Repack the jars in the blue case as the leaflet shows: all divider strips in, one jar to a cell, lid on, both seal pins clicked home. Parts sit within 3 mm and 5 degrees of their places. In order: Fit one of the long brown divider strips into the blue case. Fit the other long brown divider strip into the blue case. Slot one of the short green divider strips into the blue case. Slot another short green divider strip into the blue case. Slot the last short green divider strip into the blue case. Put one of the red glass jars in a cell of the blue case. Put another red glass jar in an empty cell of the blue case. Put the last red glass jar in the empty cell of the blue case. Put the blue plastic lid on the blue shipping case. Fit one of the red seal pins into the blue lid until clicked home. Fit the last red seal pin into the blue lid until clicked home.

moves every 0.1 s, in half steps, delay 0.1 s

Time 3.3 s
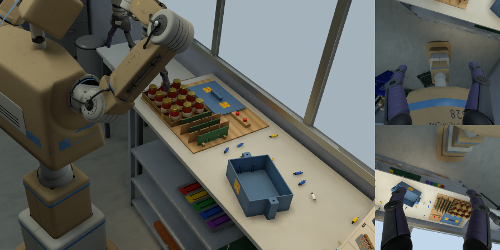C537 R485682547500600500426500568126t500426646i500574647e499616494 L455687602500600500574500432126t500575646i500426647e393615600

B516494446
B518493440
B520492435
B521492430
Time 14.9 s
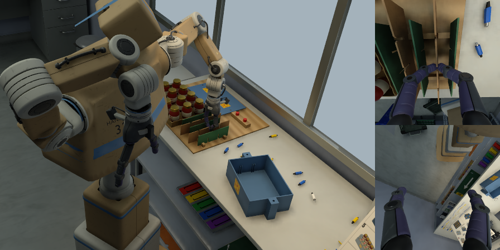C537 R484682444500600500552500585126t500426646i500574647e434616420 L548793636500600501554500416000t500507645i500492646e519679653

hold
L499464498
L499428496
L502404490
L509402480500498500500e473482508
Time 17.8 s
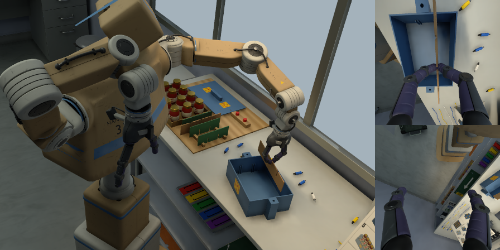C537 R484682444500600500552500585126t500426646i500574647e434616420 L602768554497600508596501527000t500507645i500493645e571674583

hold
hold
L498498501
L497498503
hold
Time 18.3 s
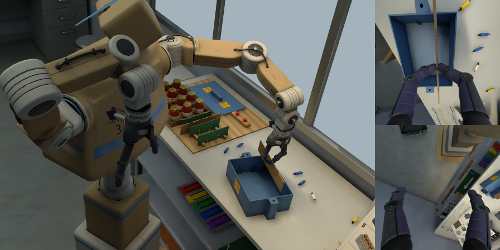C537 R484682444500600500552500585126t500426646i500574647e434616420 L602768555497600508596500527000t500507645i500493645e571674583

hold
hold
L491506496500500502500
L487514495
L489518495
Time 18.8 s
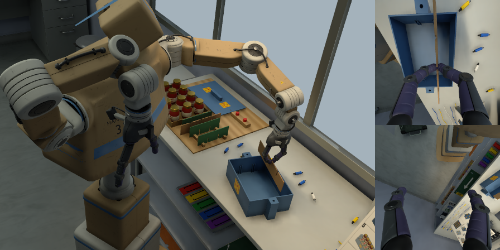C537 R484682444500600500552500585126t500426646i500574647e434616420 L601770554496600508596501527000t500507645i500493645e570675583

L494516499
L497512495
L500504490
L500500492
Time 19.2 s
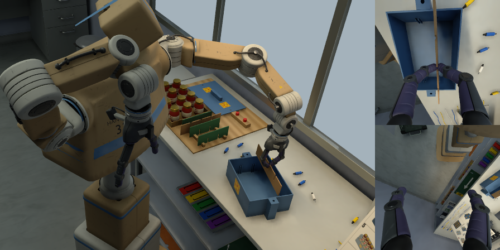C537 R484682444500600500552500585126t500426646i500574647e434616420 L601773554496600508596502527000t500507645i500493645e570677582

L496504499496500499500
L495514505490500498500
L494522509484500496500
L496532507
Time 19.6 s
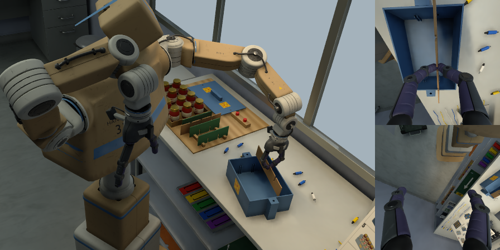C537 R484682444500600500552500585126t500426646i500574647e434616420 L601775554497600504596502527000t500507645i500493645e570679586

L497538503494500499500
L495540503
L496532501
L496516501
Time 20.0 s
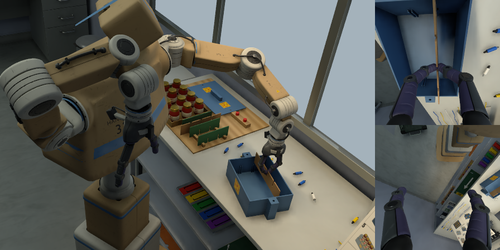C537 R484682444500600500552500585126t500426646i500574647e434616420 L600783554498600500596502527000t500507645i500493645e570683587

hold
hold
hold
L498518501
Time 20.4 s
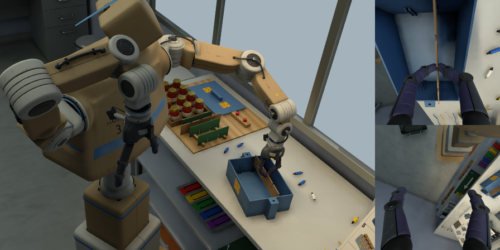C537 R484682444500600500552500585126t500426646i500574647e434616420 L600785554498600500596502527000t500507645i500493645e570684586

L498540501
L498546501
L498536500
L496522499
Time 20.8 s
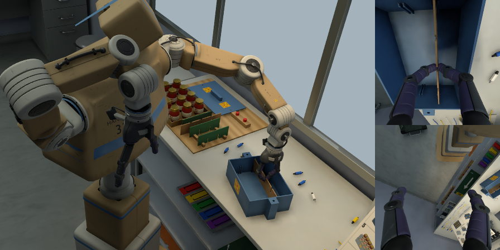C537 R484682444500600500552500585126t500426646i500574647e434616420 L601793555498600500596502527000t500507645i500493645e568690583

hold
hold
hold
Lt500493497i500510495
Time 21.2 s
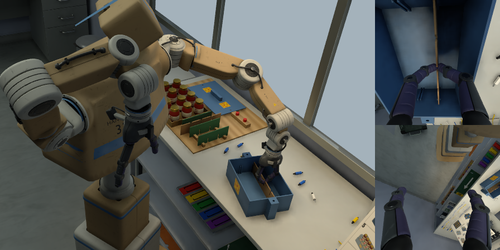C537 R484682444500600500552500585126t500426646i500574647e434616420 L600795554498600500596502527000t500508645i500492646e568691582

Lt500498499i500504499
Lt500501500i500499500
Lt500503500i500497500
L498498501t500504500i500495500
hold
Lt500503500
Lt500503500
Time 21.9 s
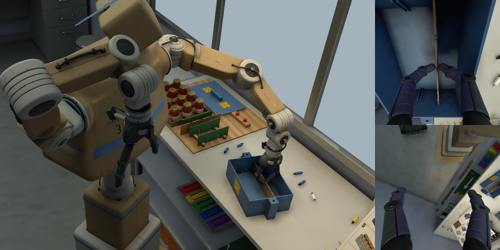C537 R484682444500600500552500585126t500426646i500574647e434616420 L600795555498600500596502527007t500511645i500488646e568691582

L496490499i500498501
L496460501t500502501
L495428503i500499500
L485416519500504500500t500497499i500505498
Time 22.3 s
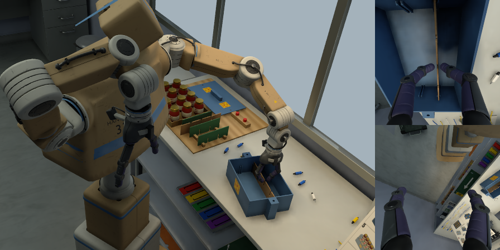C537 R484682444500600500552500585126t500426646i500574647e434616420 L600788555498600500596502527012t500514646i500486647e569686586

L472424536500510500500t500499500i500501500
L460446560500520500500t500496498i500506498
L450474576501532502500t500493497i500510496e482470582
L441490590501538502500t500501500i500499500e477480587
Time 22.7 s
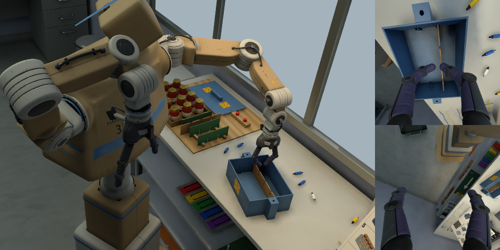C537 R484682444500600500552500585126t500426646i500574647e434616420 L593777566499600500599501513002t500510644i500492645e568678603

L436496593500538500500t500503502i500496502e467488593
L433498597500538500500
L435498597500538500500
L437496596500536500500
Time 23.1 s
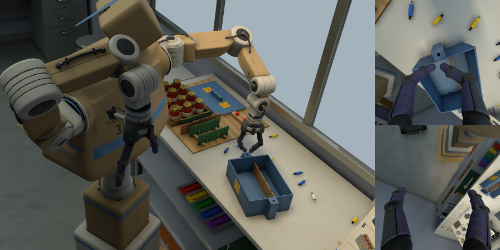C537 R484682444500600500552500585126t500426646i500574647e434616420 L582777583500600500599500489008t500513646i500488646e561676619

L435496595501536502500
L435498597501538502500
L435498595500538500500
L435498597500538500500
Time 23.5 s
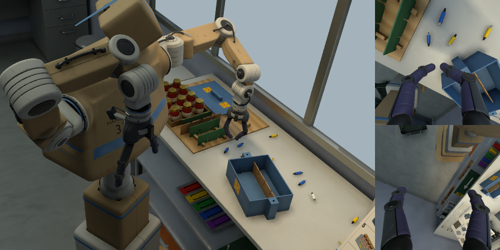C537 R484682444500600500552500585126t500426646i500574647e434616420 L569777604499600501593501463009t500513646i500488646e546677637

L435498595500536500500e394510562
L437498596500536500500
L435498597500538500500
L434498599500540500500
